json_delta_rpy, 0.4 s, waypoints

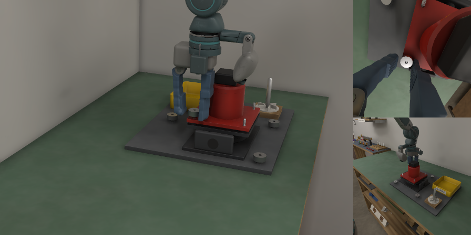R 602 176 88, 0 0 -100, -96 -29 0, 34. Camera 40 1086 488, 53 -77 -36, -82 -58 4

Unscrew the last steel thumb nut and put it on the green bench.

{"arm": {"position": {"x": 7.7, "y": 11.3, "z": -0.1}, "rotation": {"roll": -0.2, "pitch": 0.1, "yaw": -47.0}}}
